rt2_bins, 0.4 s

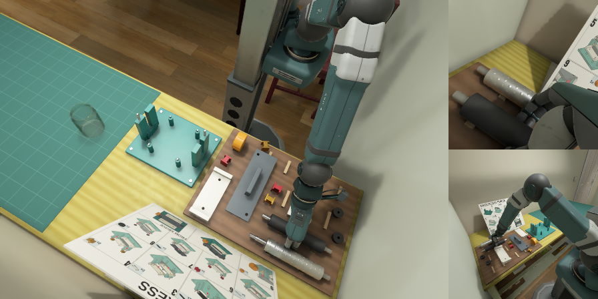R 303 -567 37, 24 9 -97, 1 -100 -9, 39, tips 15 20 124, 21 74 125, 4 74 125. Base. Camera 107 -802 790, -14 44 -89, 88 47 9

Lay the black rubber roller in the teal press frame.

0 128 129 128 128 128 128 165 128 131 128 128 125 128 128 126 128 128 128 128
